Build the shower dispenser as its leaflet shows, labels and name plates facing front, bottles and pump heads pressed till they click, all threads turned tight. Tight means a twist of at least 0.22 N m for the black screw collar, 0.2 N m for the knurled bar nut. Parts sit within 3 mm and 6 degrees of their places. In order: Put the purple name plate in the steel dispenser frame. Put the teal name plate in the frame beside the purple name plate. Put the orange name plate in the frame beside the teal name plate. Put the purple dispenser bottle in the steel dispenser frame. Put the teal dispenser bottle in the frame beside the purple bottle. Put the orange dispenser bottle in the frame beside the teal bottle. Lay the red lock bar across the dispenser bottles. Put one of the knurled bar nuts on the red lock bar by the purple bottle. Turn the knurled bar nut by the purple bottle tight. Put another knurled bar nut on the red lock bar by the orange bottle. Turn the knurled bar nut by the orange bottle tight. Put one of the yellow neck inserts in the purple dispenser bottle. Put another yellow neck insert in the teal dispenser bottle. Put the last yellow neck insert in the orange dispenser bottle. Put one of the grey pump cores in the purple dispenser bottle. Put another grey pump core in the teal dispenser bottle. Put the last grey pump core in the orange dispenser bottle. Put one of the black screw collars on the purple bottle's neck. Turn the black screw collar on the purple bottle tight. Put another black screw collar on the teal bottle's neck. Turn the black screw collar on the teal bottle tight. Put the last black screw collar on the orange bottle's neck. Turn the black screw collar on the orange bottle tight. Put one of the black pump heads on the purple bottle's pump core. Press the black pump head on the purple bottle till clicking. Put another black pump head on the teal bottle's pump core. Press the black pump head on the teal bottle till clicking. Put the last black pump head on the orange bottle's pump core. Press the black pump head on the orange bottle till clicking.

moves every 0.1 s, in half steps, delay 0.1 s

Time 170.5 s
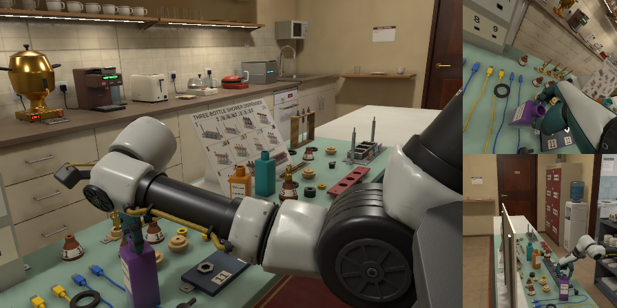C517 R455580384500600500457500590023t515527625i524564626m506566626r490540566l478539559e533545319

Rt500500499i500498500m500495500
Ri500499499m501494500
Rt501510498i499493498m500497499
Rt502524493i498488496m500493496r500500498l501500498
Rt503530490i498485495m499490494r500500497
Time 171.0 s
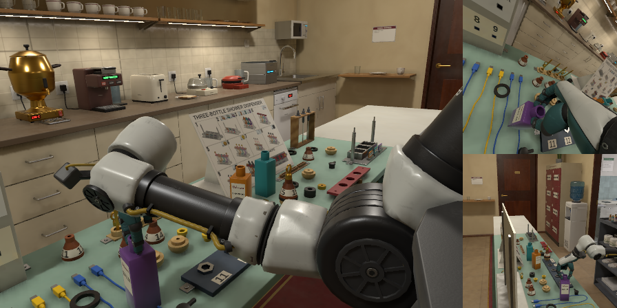C517 R455580384500600500457500590018t515529624i524561626m506563625r490540565l479539558e533545319

Rl501501497
Rt503526491i497485495r500500497
Rr500500497l500500498
R502484498t504526491r500500497l500500498
R502466498
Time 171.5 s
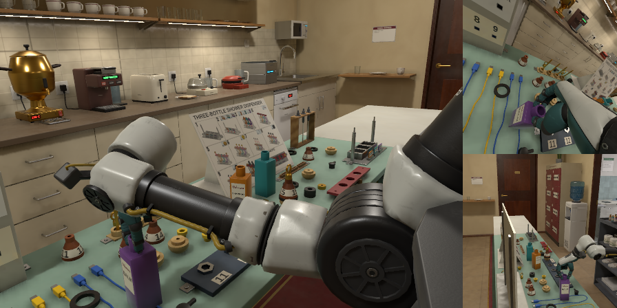C517 R455580384500600500457500590018t514529624i524561626m506563625r490540561l479540555e533545319

R500440500502498500500r500500497l500501498
R500418498500494500500
R509410503500484500500
R522412509500472500500t505528490i497484494m500489495r500501498l500501498
R535424517500464500500t505526491i497485495
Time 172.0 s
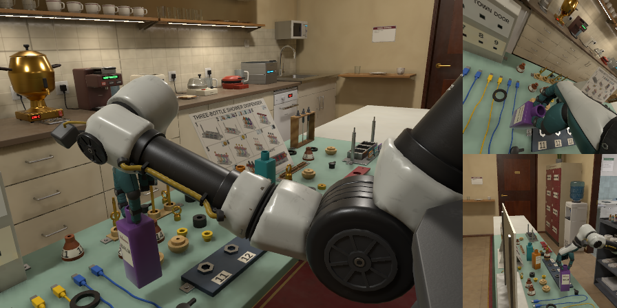C517 R457560385500600500445500583017t514529624i525561626m506562625r490541557l478542552e532543323

R542434522500460500500t505528490i497484494
R545442525500460500500r499501499
R545446525500460500500t504530489m500488495r499502499
R544448523500462500500t505533487i495482493m499486494
R544448521500462500500t505536485i495480492m499485493
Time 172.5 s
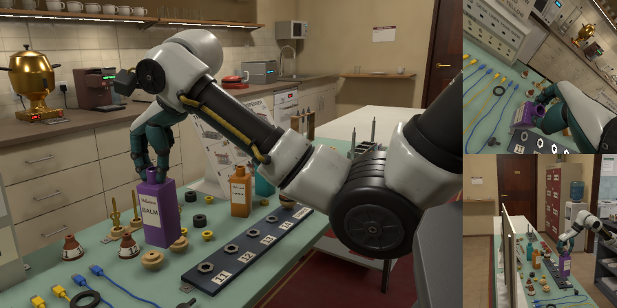C517 R468547392500600501420499560017t515529624i524561626m506563625r490543556l478542551e544542341

R544448521500460500500
R544448523500460500500t506535484
R547446525498460500500
R549442526498462500500
R546444523498466500500
